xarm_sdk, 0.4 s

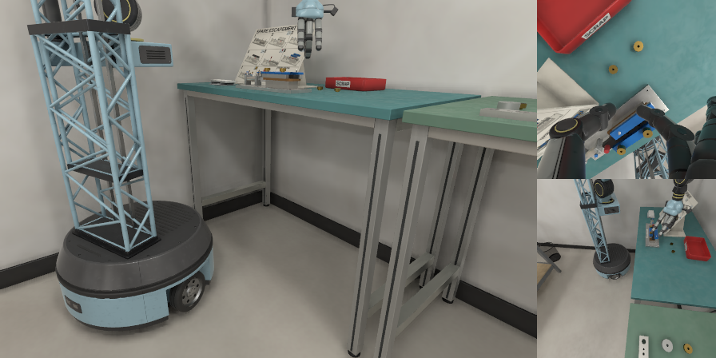R 444 -549 992, 1 -1 -100, -90 -44 0, 32, tips 0 -29 175, 30 125 157, 0 27 178, -30 125 157. Base. Camera -735 -1065 951, 81 47 -35, 50 -86 1
arm.set_servo_cartesian([444.1, -549.5, 991.8, -179.7, -0.5, -63.9])
arm.set_gripper_position(181)
arm.move_thumb(0.0, -29.1, 175.4)
arm.move_index(30.3, 124.9, 156.5)
arm.move_middle(0.0, 26.6, 177.9)
arm.move_ring(-30.3, 125.1, 156.5)
base.move(0.0, 0.0, 0.0)

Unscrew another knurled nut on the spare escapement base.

arm.set_servo_cartesian([365.1, -502.1, 988.0, -179.8, 0.1, -108.0])
arm.set_gripper_position(183)
arm.move_thumb(0.0, -29.0, 175.5)
arm.move_index(30.3, 125.3, 156.1)
arm.move_middle(0.0, 27.0, 178.0)
arm.move_ring(-30.3, 125.4, 156.2)
base.move(0.0, -0.1, 0.0)
